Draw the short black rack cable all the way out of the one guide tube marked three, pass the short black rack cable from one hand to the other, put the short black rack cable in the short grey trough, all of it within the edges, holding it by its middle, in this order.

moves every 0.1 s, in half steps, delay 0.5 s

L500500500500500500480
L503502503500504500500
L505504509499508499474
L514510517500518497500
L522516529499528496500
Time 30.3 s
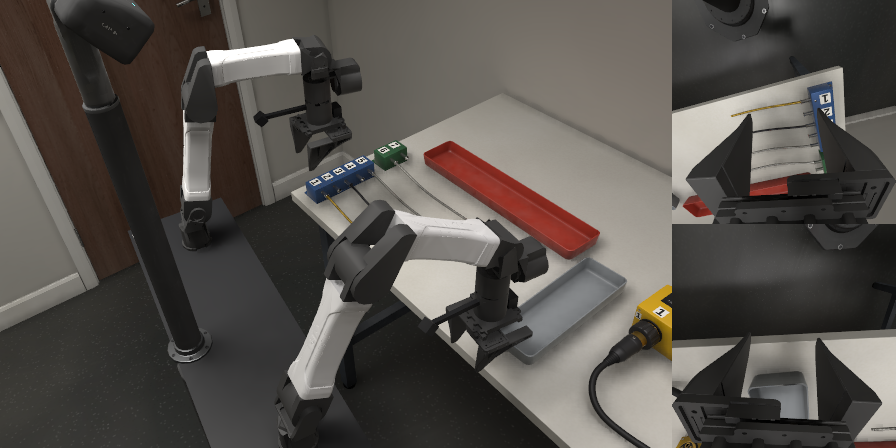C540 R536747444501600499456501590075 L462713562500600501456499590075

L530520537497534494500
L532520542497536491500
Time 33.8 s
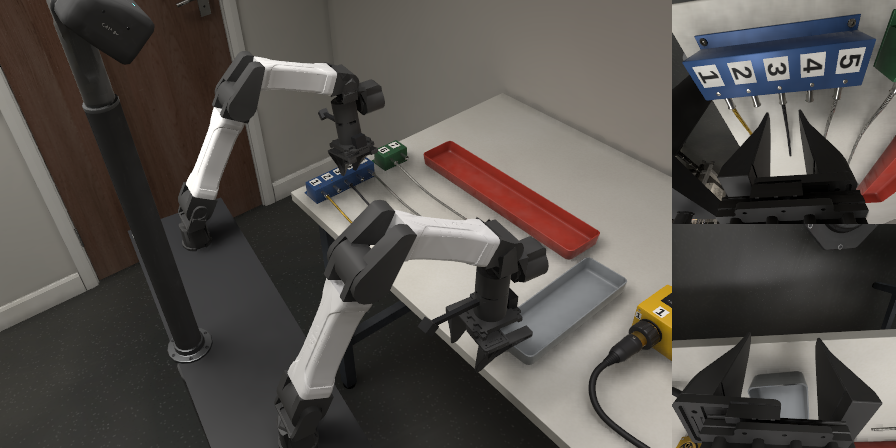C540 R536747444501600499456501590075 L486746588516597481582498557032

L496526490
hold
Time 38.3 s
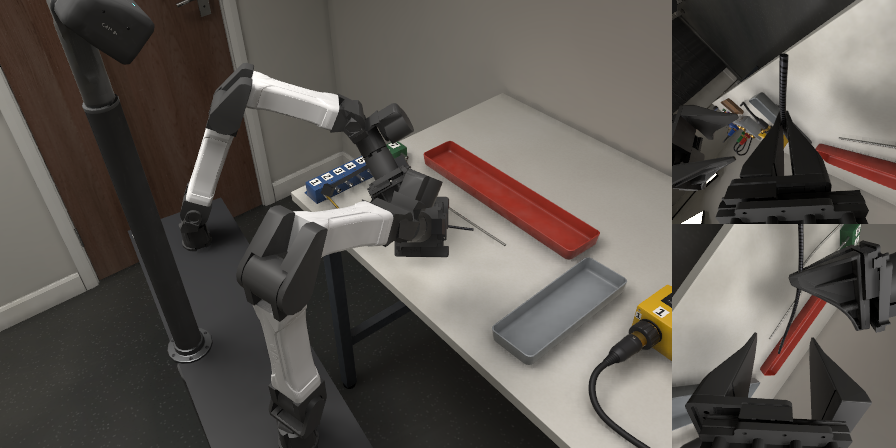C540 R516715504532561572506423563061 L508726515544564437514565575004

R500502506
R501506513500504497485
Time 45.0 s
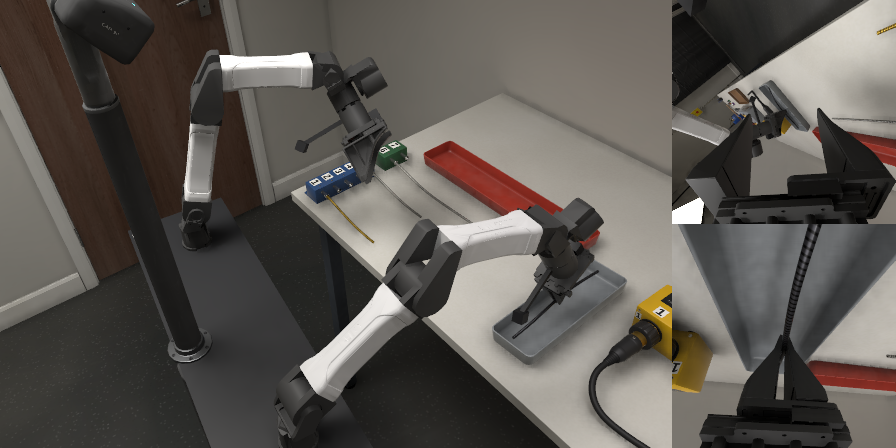C540 R589752478541585532435503576004 L496705531545563437512566574075

hold
R499522493497500503500
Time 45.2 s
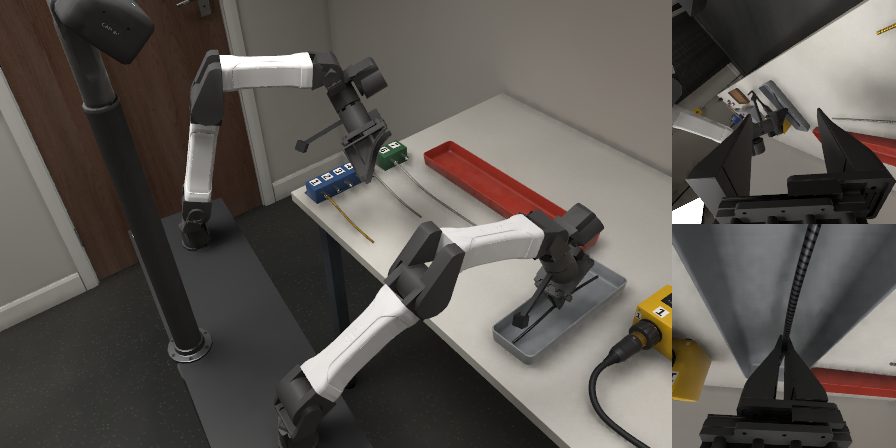C540 R589754478541585532435503576004 L496705531545563437512566574075

R499524493
R499524493496500504500
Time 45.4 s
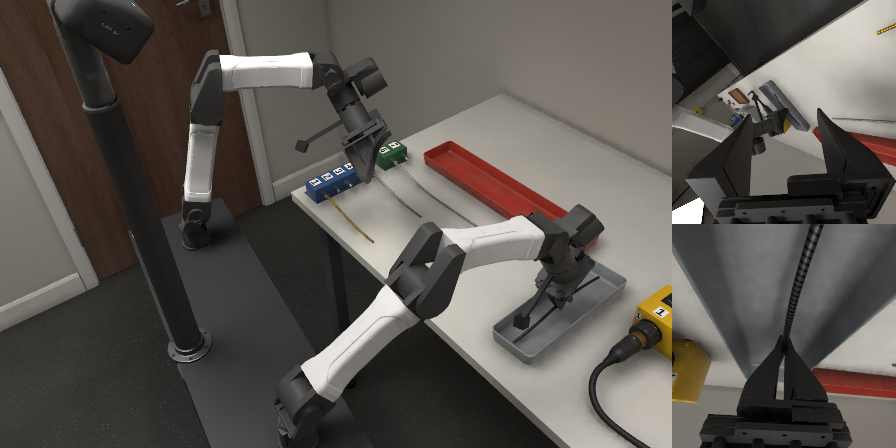C540 R590754478541585532435503576004 L496705531545563437512566574075

R502524493496500504510
R503520494497500503505
R499528493496500504512
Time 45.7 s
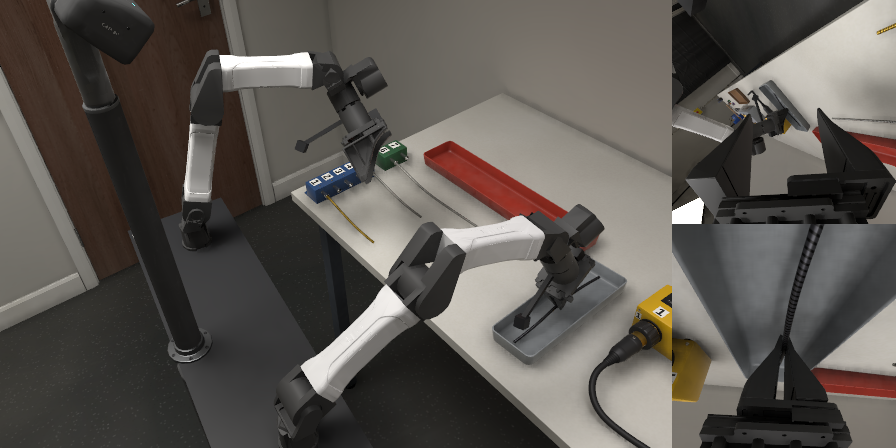C540 R590755478541585532435503576004 L496705531545563437512566574075

R496530490
hold
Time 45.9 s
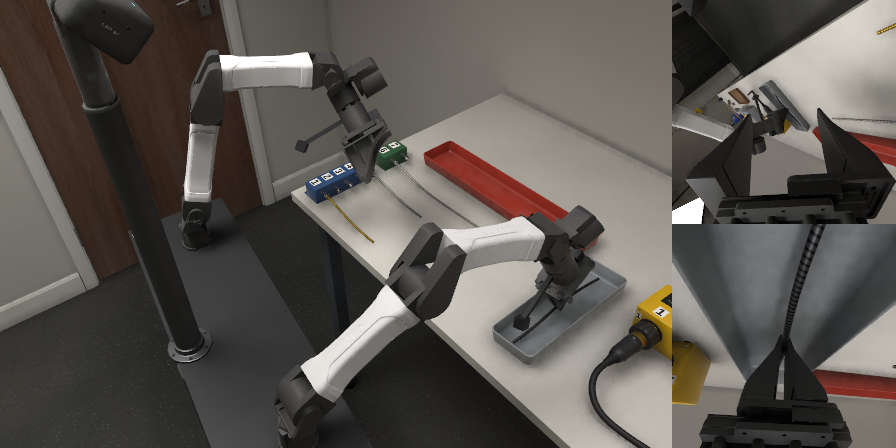C540 R589756478540586532435503576004 L496705531545563437512566574075

hold
R496520493
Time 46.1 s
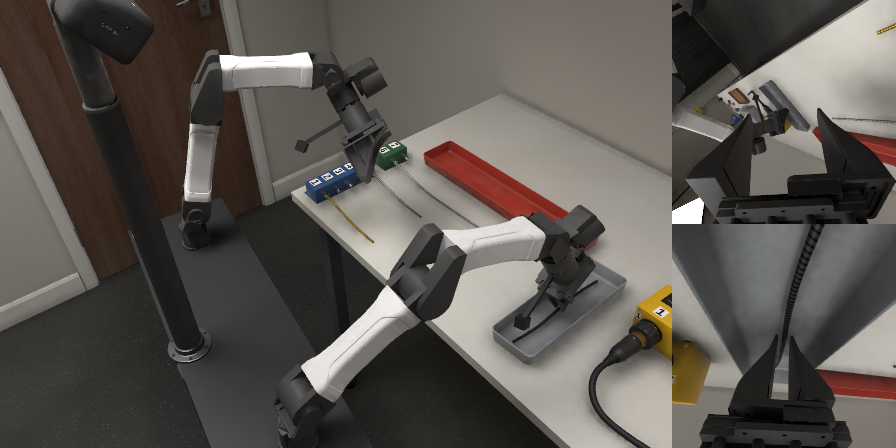C540 R590755478541585532435503576009 L496705531545563437512566574075

R492508488
R486494486
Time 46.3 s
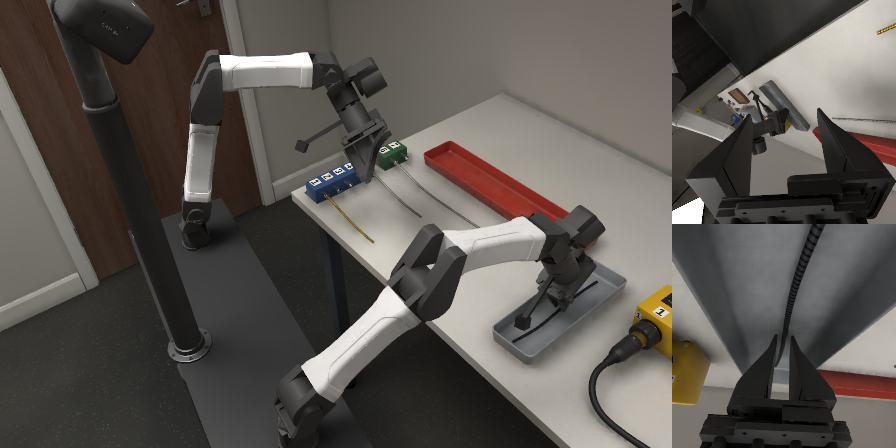C540 R590756478541586532435503576026 L496705531545563437512566574075

R475472477
R467444471
R467418468
R467402468502500496530
R458400462
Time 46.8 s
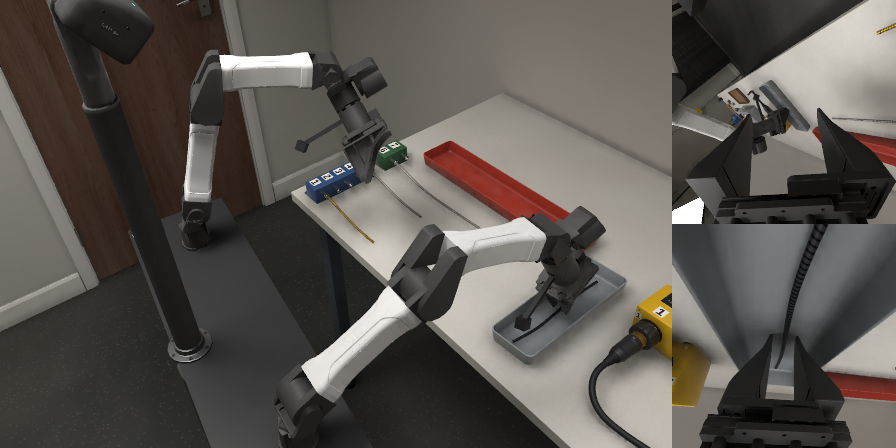C540 R590756478541586532435503576026 L496705531545563437512566574075

R449406458500500497538
R442418453
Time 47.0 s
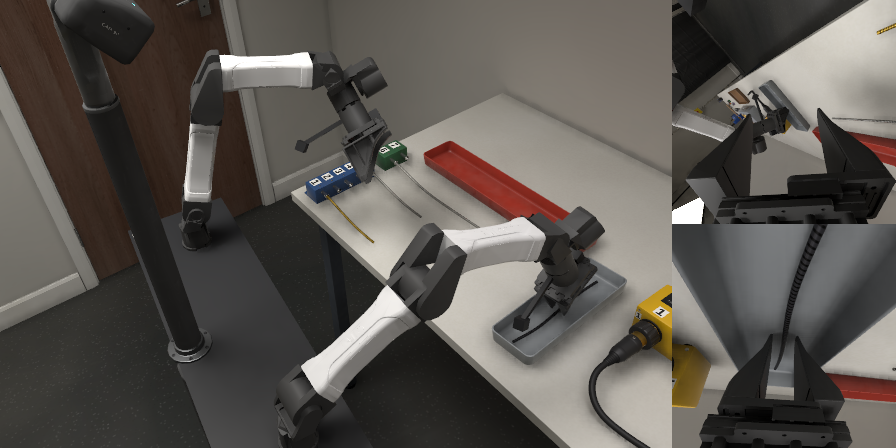C540 R587754476538587531435502576026 L496705531545563437512566574075

R439432453
R447452459
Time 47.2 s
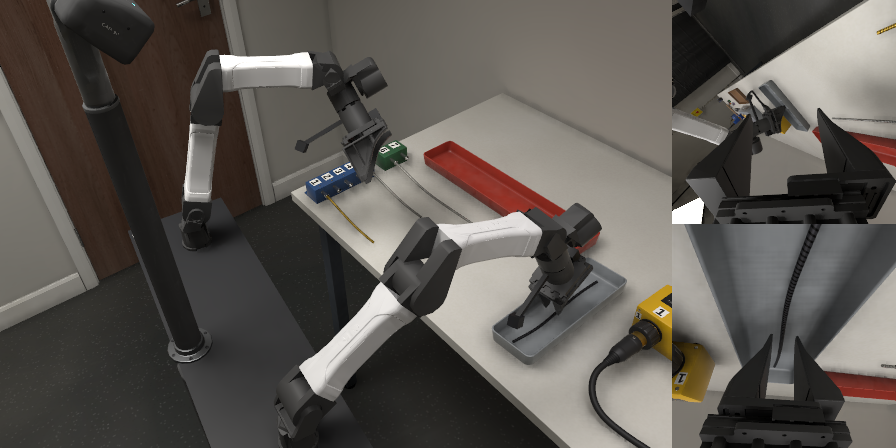C540 R584747473538588530435502576027 L496705531545563437512566574075

R462466469
R479480481
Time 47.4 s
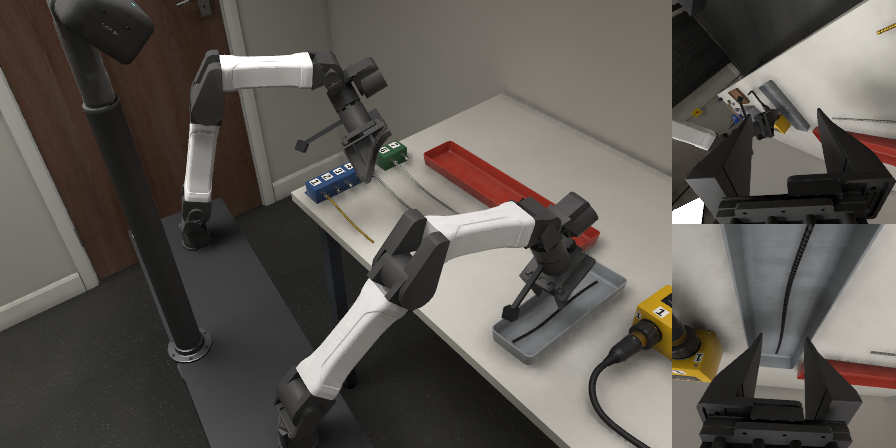C540 R580738470540587530435503576067 L496705531545563437512566574075

hold
hold
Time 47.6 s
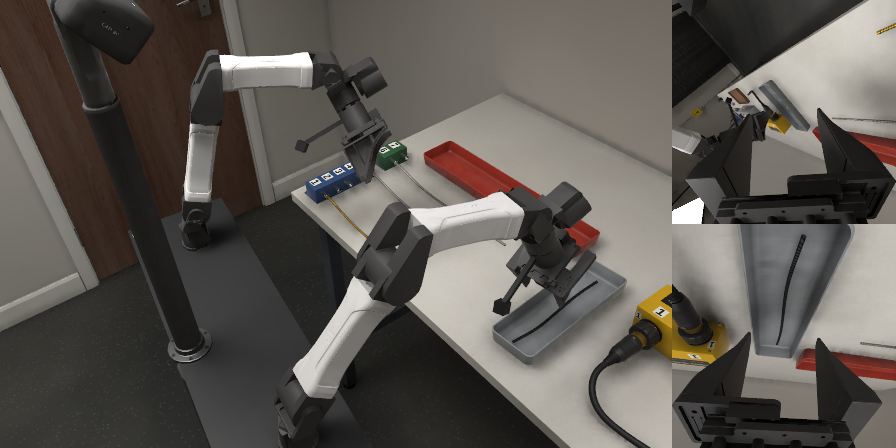C540 R574731466540587530435503576075 L496705531545563437512566574075

hold
hold
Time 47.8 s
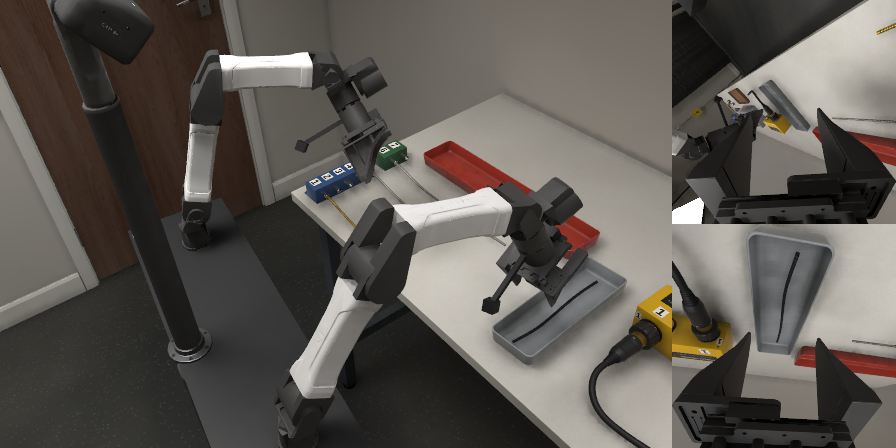C540 R570727462539587530435503576075 L496705531545563437512566574075

hold
hold
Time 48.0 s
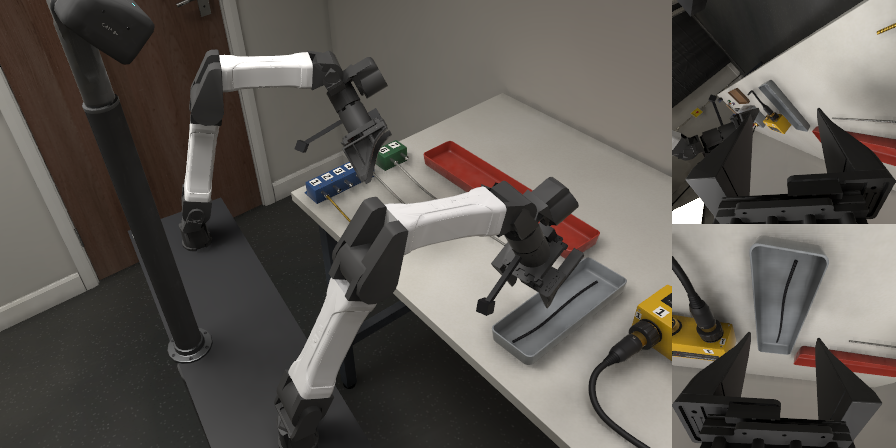C540 R568726461539587530435503576075 L496705531545563437512566574075

hold
hold
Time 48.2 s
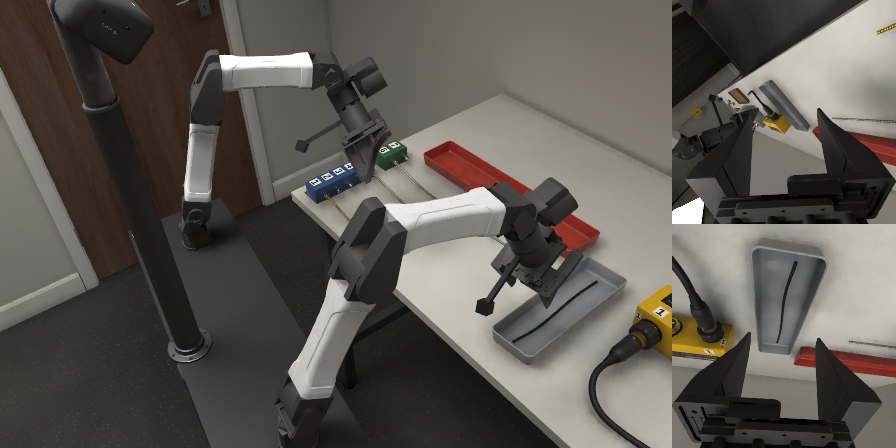C540 R568726461539587530435503576075 L496705531545563437512566574075

hold
hold
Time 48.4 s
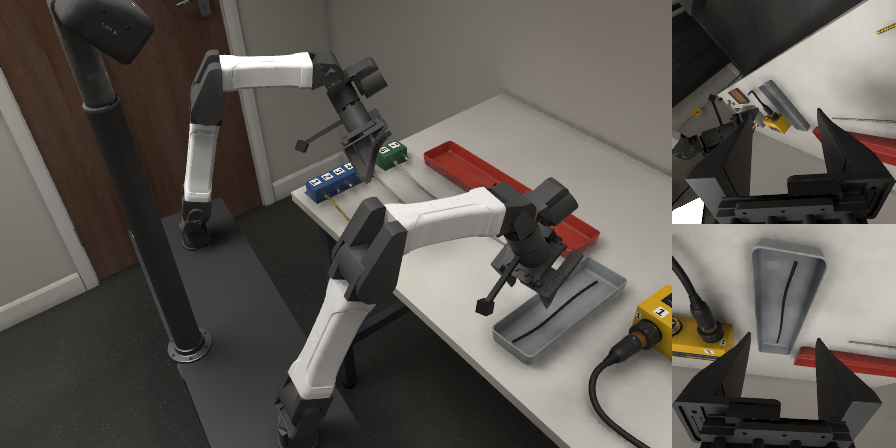C540 R568726461539587530435503576075 L496705531545563437512566574075

hold
hold
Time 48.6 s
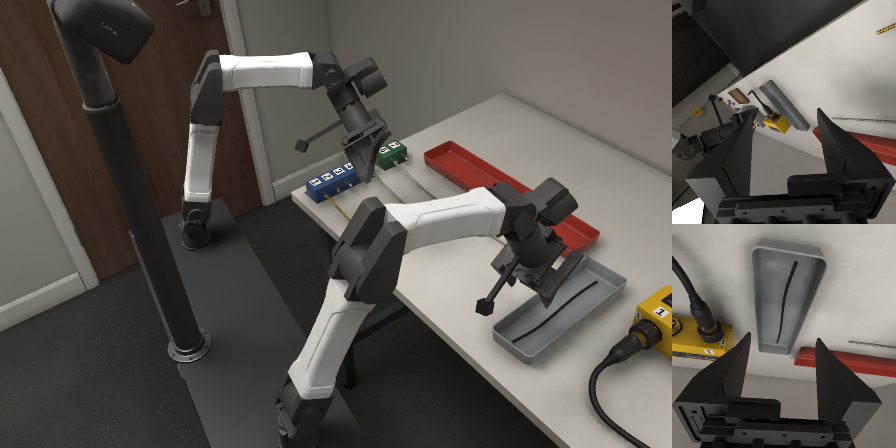C540 R568726461539587530435503576075 L496705531545563437512566574075

hold
hold
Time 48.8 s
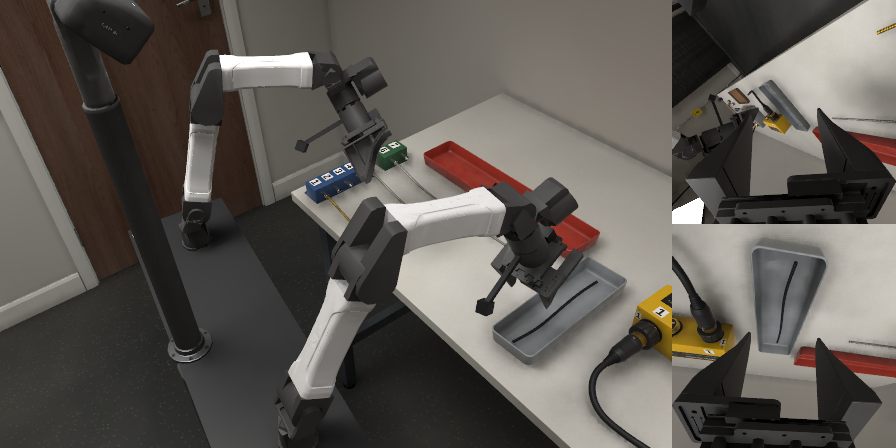C540 R568726461539587530435503576075 L496705531545563437512566574075

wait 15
R496490498
done
